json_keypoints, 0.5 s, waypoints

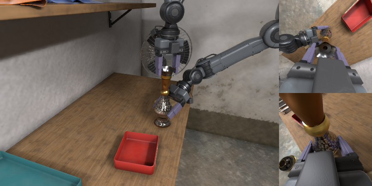R 474 -93 67, 53 63 -57, 76 -64 0, 79. L 472 -94 250, -1 0 -100, 81 59 0, 62. Base. Camera 420 575 488, 21 -87 -45, -97 -24 1
{"right": {"points": [410.3, -167.7, 136.2, 435.7, -60.7, 67.3, 511.5, -124.5, 67.1]}, "left": {"points": [472.4, -93.9, 369.8, 505.1, -69.5, 249.7, 438.4, -118.0, 250.0]}, "base": [0.0, 0.0, 0.000]}

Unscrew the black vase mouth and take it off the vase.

{"right": {"points": [410.4, -167.5, 136.2, 439.9, -63.8, 67.2, 507.9, -121.5, 67.2]}, "left": {"points": [472.9, -93.4, 370.0, 468.9, -57.4, 249.9, 476.6, -129.9, 250.1]}, "base": [-0.1, -0.1, 0.000]}
